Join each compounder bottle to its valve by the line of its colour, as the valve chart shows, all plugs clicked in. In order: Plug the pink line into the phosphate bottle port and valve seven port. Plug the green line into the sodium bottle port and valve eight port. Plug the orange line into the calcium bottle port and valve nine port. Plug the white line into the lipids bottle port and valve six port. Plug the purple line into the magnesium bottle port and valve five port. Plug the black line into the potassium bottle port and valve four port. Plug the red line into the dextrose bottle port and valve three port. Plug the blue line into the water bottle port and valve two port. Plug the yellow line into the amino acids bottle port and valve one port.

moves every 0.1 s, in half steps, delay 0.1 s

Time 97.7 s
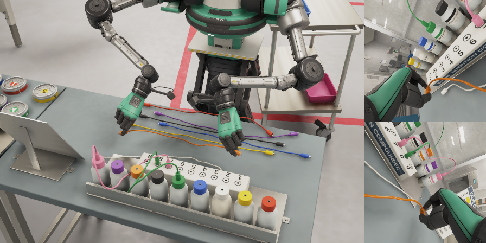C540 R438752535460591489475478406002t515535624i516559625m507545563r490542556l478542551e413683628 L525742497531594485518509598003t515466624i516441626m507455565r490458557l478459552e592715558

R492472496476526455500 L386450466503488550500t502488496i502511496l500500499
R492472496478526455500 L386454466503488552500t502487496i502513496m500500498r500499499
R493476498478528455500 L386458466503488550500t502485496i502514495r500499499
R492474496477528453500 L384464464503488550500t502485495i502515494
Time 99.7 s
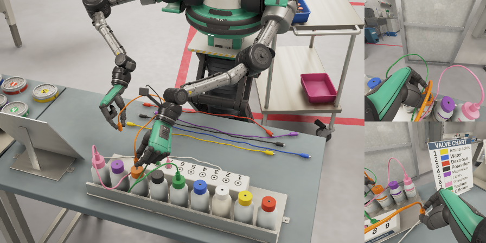C540 R436740529531577444413499450002t515535624i516559625m507545563r490542556l478542551e409684645 L457728475436576488483501598003t515465624i516440625m507455564r490458557l478459552e551697557

L501502502
L499506504
L499508504e505500496
L499506503e507494495
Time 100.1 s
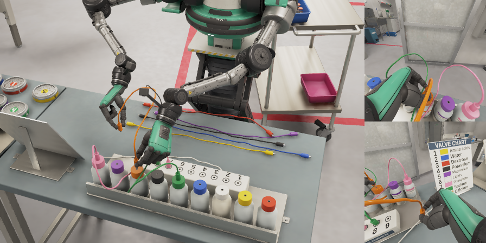C540 R436740529531577444413499450002t515535624i516559625m507545563r490542556l478542551e409684645 L456729475436576488483501598003t515465624i516440625m507455565r490458557l478459552e552698557

L500504500e504494494
L502504499e503496497
L502506499e504496499
L500504500e504494499
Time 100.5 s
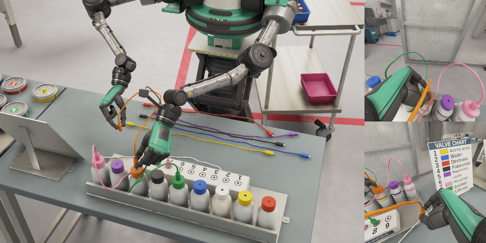C540 R436740529531577444413499450002t515535624i516559625m507545563r490542556l478542551e409684645 L456731475436576488483501598003t515465624i516440625m507455565r490458557l478459552e553697556

L500506500e504496499
Le501500502
L500502500i501509498
Lt500492498i501510497m500500499
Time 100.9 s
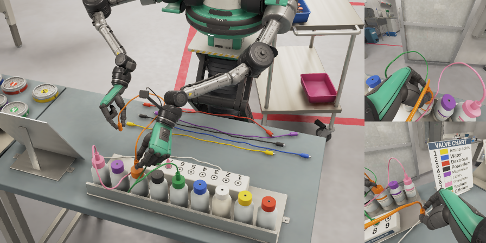C540 R436740529531577444413499450002t515535624i516559625m507545563r490542556l478542551e409684645 L456731475435575488483501598003t516465624i516441625m507455565r490458557l478459552e553696556

Lt500490497i502512496r500499499l500500499
Lt500488497i502513496
Lt501486495i502513495m500500499
Lt501481493i503519493
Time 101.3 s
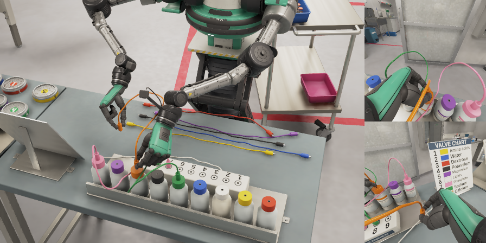C540 R436740529531577444413499450002t515535624i516559625m507545563r490542556l478542551e409684645 L456731475436576488483501598002t516466624i516441625m507455564r490457557l478459551e553696556

L498506501t503472488i506528487
L498512501t503472487i506528486e499496498
L498516501t503471487i506528486e502494499
L498520501e501496502
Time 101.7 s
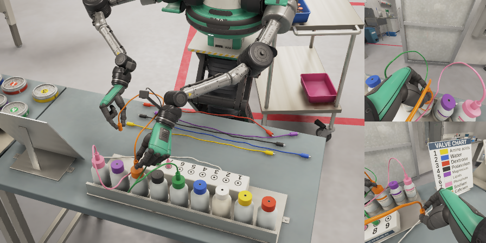C540 R436740529531577444413499450002t515535624i516559625m507545563r490542556l478542551e409684645 L456732475435575488483501598001t516464624i516442625m507455563r490457556l478459551e553695555

L499524503e498500501
L499526503502500499500e498502501
L498522501e498500501
Le498498501
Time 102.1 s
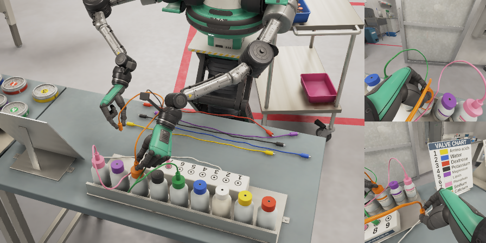C540 R436740529531577444413498450002t515535624i516559625m507545563r490542556l478542551e409684645 L456733476435575488483501599001t516464624i516442625m507455563r490457556l478459551e553695555

L498510501
L497502499t502472488i506529486r500500499
L499496498e504488494
L500494500e506486494
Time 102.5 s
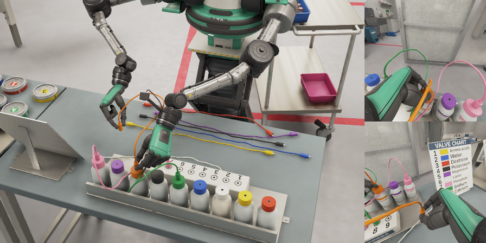C540 R436740529531577444413499450002t515535624i516559625m507545563r490542556l478542551e409684645 L456733475435575488483501598001t516465624i516442625m507455563r490457556l478459551e553693554

L500494500
Lt501480493i503520492m500500499
Lt501482494i503518493
Lt502478492i504521491
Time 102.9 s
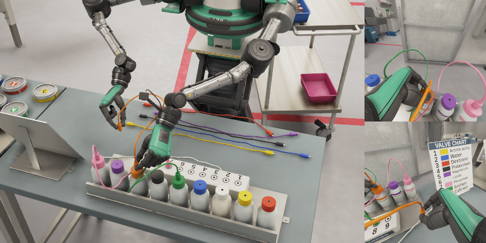C540 R436740529531577444413499450002t515535624i516559625m507545563r490542556l478542551e409684645 L456733475436576489483500598002t515465624i516442625m507455563r490457556l478459551e554692554

Lt502485495i503515494
Lt501496499i501504499
L500498500t500501500i499499500
L503498501t500501500i499499500
L507496502t500501500i499498500
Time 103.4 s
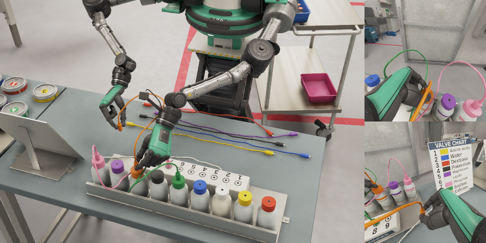C540 R436740529531577444413499450002t515535624i516559625m507545563r490542556l478542551e409684645 L456733475435575489483500599005t514467625i516440626m507455562r490457556l478459551e554692554

L520490504t501502500i500498500
R504500499 L530488507t500507499i499494499m500500502r500501502l500501501
R510498492500506500500 L533494516498496505500m500501504r500503503l501503503
R520498485500512500500 L538506529496490508500t500504500i500495500m500501508r500502506l501502505
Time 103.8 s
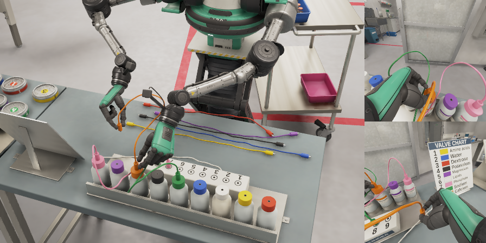C540 R436740529531577444413499450002t515535624i516559625m507545563r490542556l478542551e409684644 L460731476435575488482501598011t515471624i515436625m507455563r490458557l478459552e562695551

R535498473500518500500 L556520550496486512500m500501505r500501504l501501503
R549498466500522500500 L572528568496482514500l500500502e606552501
R558500461502524499500 L585536578495480515500m499500502r500500502l500499503e608554513
R560504460503526501500 L588540582495480515500e600554525
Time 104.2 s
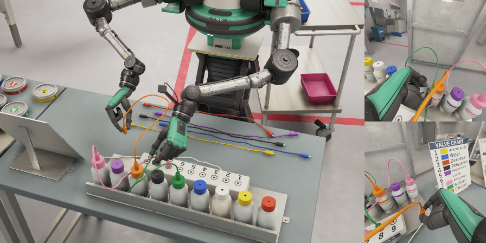C540 R443740523524576440407499462002t515535624i516559625m507545563r490542556l478542551e413689631 L472735487431569478471502596014t515474624i515432626m507457569r490460561l478461556e582705551

R558510459501526502500 L586546582495480515500m500500502r500500502l500500503e593552535
R555516457500524500500 L583552581495482515500m500500502r500500502e584548541
R547522454500524500500 L580556578495482515500m500500502r500500502e577544545
R540524452502524499500 L576558573495480515500m500500502r500500502l501500501e565542547
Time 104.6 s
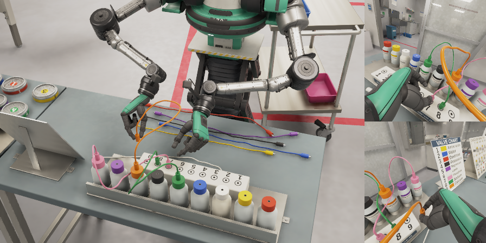C540 R456743513512577437402500481002t515535624i516559625m507545563r490542556l478542551e423695614 L492745505428559464457502590014t515474624i515432626m506457572r490460565l478461559e599715559

R529526456503524501500 L565556564495480515500m500500502e549536544
R518522462500522500500 L549552551495482515500e534532543
R512518473500518500500 L533544533495486510500e519534542
R506512481500512500500t503513496r500501500 L520534521498492507500e509534539
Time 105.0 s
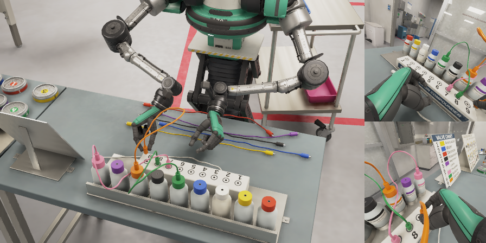C540 R460748505503577437400500495002t515535624i516559625m507545563r490542556l478542551e435698603 L503754515428551454446500584014t515474624i515432626m506457574r490460566l479461560e607722568

R503508490 L508522512499494504500e502526531
R501502496500502500500 L504512505e498516520
hold
hold
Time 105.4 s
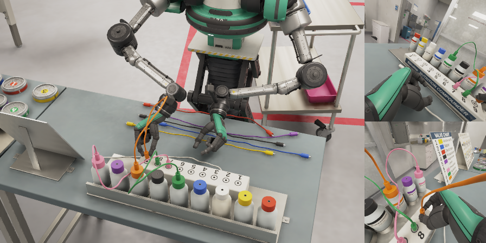C540 R460749503500578437400500500003t517535624i516559625m507545563r490543556l478542551e437699601 L504758517428549451443499582014t515474624i515432626m506457574r490460566l479461560e607726573

hold
hold
hold
hold
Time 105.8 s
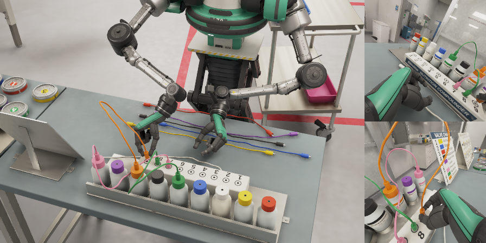C540 R460749503500578437400500500003t517535624i516559625m507545563r490543556l478542551e437699601 L504758517428549451443499582014t515474624i515432626m506457574r490460566l479461560e607726573

R500502500499500504500
R498506501500500506500t500514496
R500508500500500506500
R500506500
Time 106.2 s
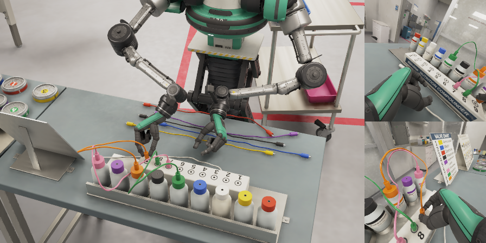C540 R460750503498578437400497500003t516535624i516559625m507545563r490543556l478542551e438699601 L504758517428549451443499582014t515474624i515432626m506457574r490460566l479461560e607726573

R500506500
R498506501
R501506502
R501506502
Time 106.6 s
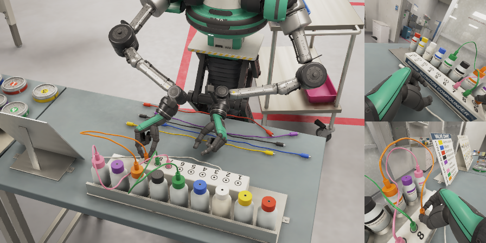C540 R460751503497577437400496500002t516535624i516559625m507545563r490543556l478542551e438700601 L504758517428549451443499582014t515474624i515432626m506457574r490460566l479461560e607726573

hold
hold
hold
hold
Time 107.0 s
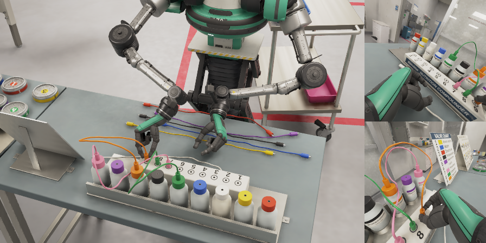C540 R460751504497577437400496500002t516535624i516559625m507545563r490543556l478542551e438700601 L504758517428549451443499582014t515474624i515432626m506457574r490460566l479461560e607726573

hold
R499506498t500516494i503482493
R501510497t501525489i505474488
R501514497t501527488i505472486
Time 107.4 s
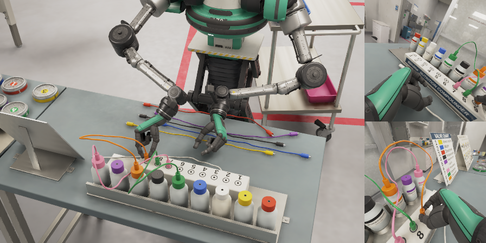C540 R460752503497577437400496500002t516535624i516559625m507545563r490543556l478542551e438700601 L504758517428549451443499582014t515474624i515432626m506457574r490460566l479461560e607726573

R502518499t501527488i506471486
R502522499
R502524499
R502524499
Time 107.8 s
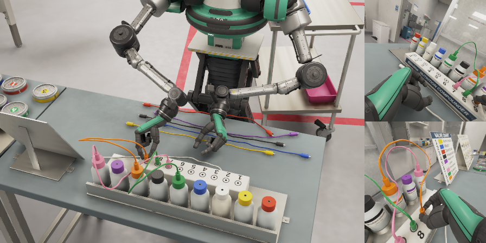C540 R460754503497577436400496500001t517536624i516559625m507545563r490543556l478542551e439701601 L504758517428549451443499582014t515474624i515432626m506457574r490460566l479461560e607726573

hold
R502510499
R502504499
R502500499
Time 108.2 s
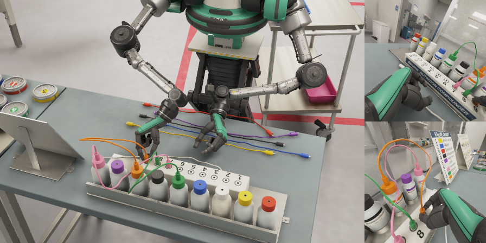C540 R460753503497577436400496500001t516536624i516559625m507545563r490543556l478542551e439701601 L504758517428549451443499582014t515474624i515432626m506457574r490460566l479461560e607726573

R502496499
R500494500
hold
hold
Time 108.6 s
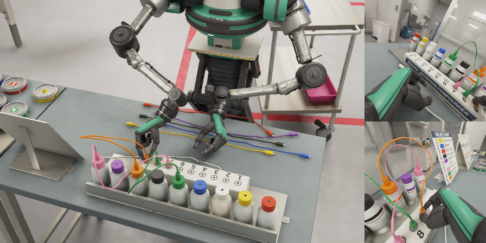C540 R460753503497578437400496500001t515536624i516559625m507545563r490543556l478542551e439701601 L504758516428549451443499582014t515474624i515432626m506457574r490460566l479461560e607726573

hold
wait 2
R502498499t501518493i503480492 Li500501500
Rt500504499i501495499
R501498502t500499500i500501500
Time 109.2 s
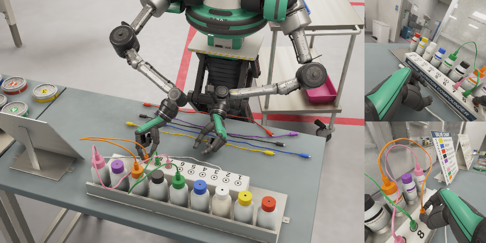C540 R460753503497577437400496500002t515535624i515560626m507545563r490543556l478542551e439701601 L504758517428549451443499582014t515474624i515433626m506457574r490460566l479461560e607726573

R500496506t500499500i500501500e494492500
R501492516t500498500i500501500
R499486528t500498500i500501500 L500500500499500498500
R492484526508494506500t500493500i499506499m500500502r500499502l500499501 L499496498500504489500
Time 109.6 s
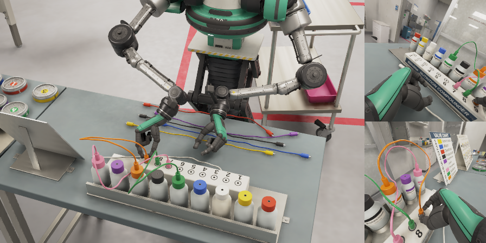C540 R460751507497578437400496499006t515533624i515562626m507545563r490543556l478542551e436700602 L504758516428550451444500583014t515474624i515433626m506457574r490460566l479461560e607726573

R479484520517486513500t500493500m500498506r500500504l501497503 L501492496505506477500
R462480520527476522500i500505500m500499504r500498506l500499504 L505488490508510463500
R448476527536470530500m500499507r500499503l500499503 L505484485511512452500
R437472533539468533500r500500502l500501504e454450527 L507482485511516447500
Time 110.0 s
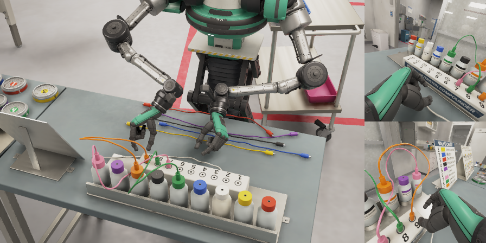C540 R452747512492588454404481480015t515527624i515568626m507543570r490541561l478540555e430695606 L506756515442571460452510587014t515474624i515433626m506457574r490460566l479461560e606722568

R432472536539466533500m499500505r500500502l501499504e456450530 L505484485511516445500
R432474536541466532500l501499504e459454533 L507486485511514445500
R432478536541466532500m500500502r500500502e465462533 L505486483511514445500
R432480536539466533500r500500502e468462535 L507486483512516445500
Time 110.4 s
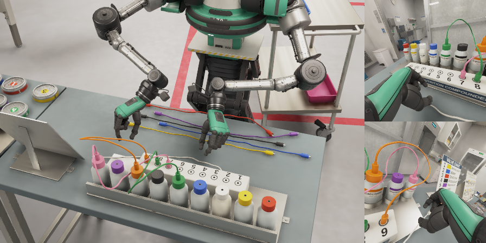C540 R439743520481595474416471454015t515526624i515568626m506543573r490541564l479539559e421685612 L508755512466589469465518592014t515474624i515433626m506457574r490460566l479461560e601716561

R433482538539466533500m500500501 L507486483513516445500
R433484538539466533500r500499501 L507488483511514445500e457466468
R433486538542466534500r500499501 L505490485511514445500e454466472
R433488538542466534500 L505492485511514445500e451468475
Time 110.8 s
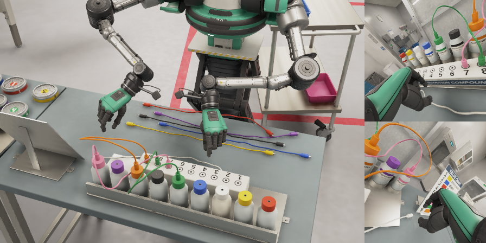C540 R424739528462592494438470427015t515526624i515568626m506543574r490541565l479539559e415678620 L511753509500598478483521596014t515474624i515433626m506457574r490460566l479461560e592710555

R431490539539466533500 L505492485511516447500
R432494541539466533500 L505494483511516447500
R435496539539466533500 L505494485511516445500
R442502535538468531500 L507496485511514445500
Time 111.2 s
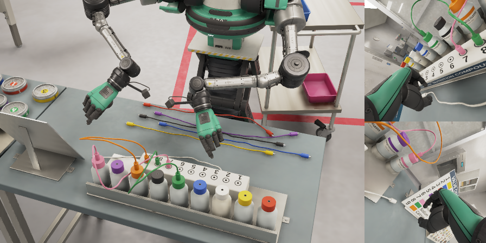C540 R410738537441581507464482408015t515526624i515568626m506543574r490540566l479539559e411675629 L513752506535592484502517599014t515474624i515433626m506457574r490460566l479461560e582704551

R453504529536470530500e493486522 L507498485511514445500
R466508523528476524500 L506502487511514447500
R477508514521482518500 L505502490509514452500
R488508508512490511500 L502504493508512461500
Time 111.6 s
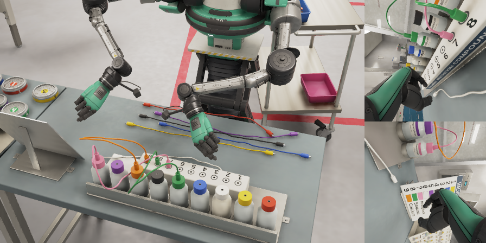C540 R401739542426567511483497402015t515526624i515568626m506543574r490540566l479539559e410673633 L516751503565574485516506598014t515474624i515433626m506457574r490460566l479461560e571701551

R495506504506494506500 L501504497505508473500
L502504499503506484500
L502502499501502491500
hold
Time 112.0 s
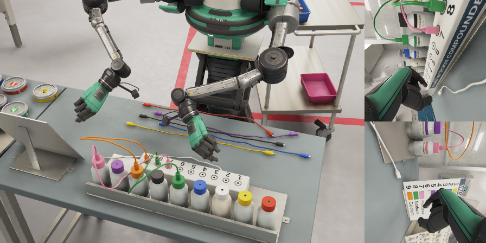C540 R400739542424564511486500401015t515526624i515568626m506543574r490540566l479539559e410673633 L516752502575564484521501598014t515474624i515433626m506457574r490460566l479461560e567700552

hold
hold
B500501500
B500509500
B500523500
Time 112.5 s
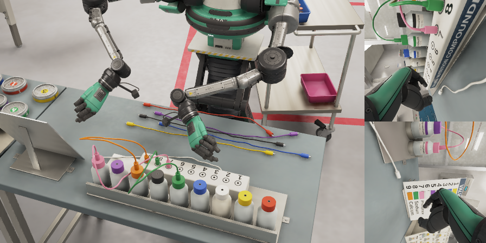C540 R401740542424565511485500401015t515526624i515568626m506543574r490540566l479539559e411673633 L517752502575564484521501598014t515474624i515433626m506457574r490460566l479461560e568700551

B500538499
B500545499
B501544500
L504500499 B501535500
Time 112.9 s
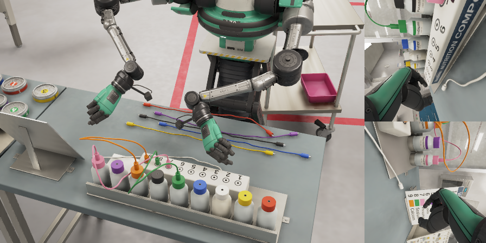C540 R420739535424564511485500401015t515526624i515568626m506543574r490540566l479539559e427673628 L536752495575565484521501598014t515474624i515433626m506457574r490460566l479461560e583700546

L491498503500502500500 B500519500
L485498505
hold
R491502505
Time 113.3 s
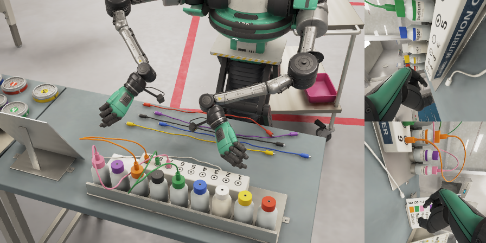C540 R421739535424564511485500401015t515526624i515568626m506543574r490540566l479539559e431673626 L537752495575564483522501598014t515474624i515433626m506457574r490460566l479461560e588700544

hold
hold
hold
hold
